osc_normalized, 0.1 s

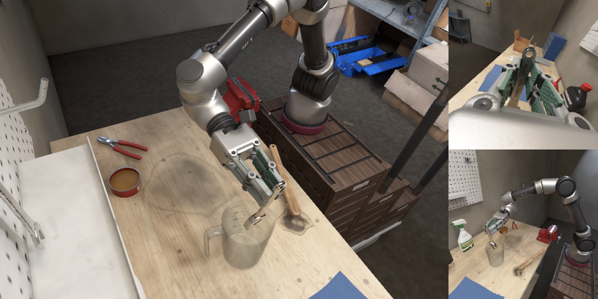R 758 341 1194, -11 97 -19, 99 12 1, 22. Camera 1027 619 1681, -36 -60 -72, -89 46 6

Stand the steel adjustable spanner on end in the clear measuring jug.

[0.005, -0.005, -0.107, -0.011, 0.004, -0.001, 1.00]
